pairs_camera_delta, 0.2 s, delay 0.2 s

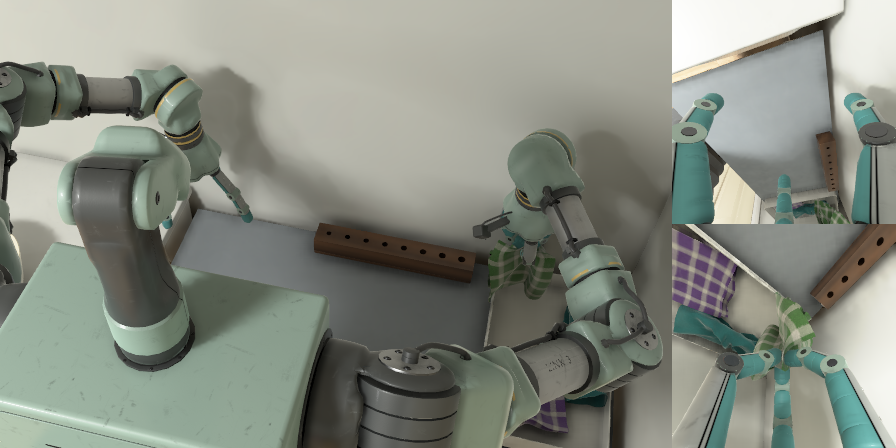R 311 37 1317, 10 53 84, 10 -85 52, 1, tips 0 -10 144, 6 4 142, -8 2 142. L -221 -39 1406, 13 66 74, 2 -74 67, 142, tips 0 81 147, 70 -40 146, -70 -40 147. Camera 1205, 0 -65 -76

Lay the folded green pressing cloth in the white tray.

R: position x=+37 y=+6 z=+16 rotation rx=+2.6 ry=+3.5 rz=+4.6 grip=+12 thumb thumb_x=+0 thumb_y=+18 thumb_z=-11 index index_x=-22 index_y=-14 index_z=-18 middle middle_x=+24 middle_y=-11 middle_z=-18 | L: position x=+0 y=+0 z=+0 rotation rx=+0.0 ry=+0.0 rz=+0.0 index index_x=+0 index_y=+0 index_z=+0 middle middle_x=+0 middle_y=+0 middle_z=+0
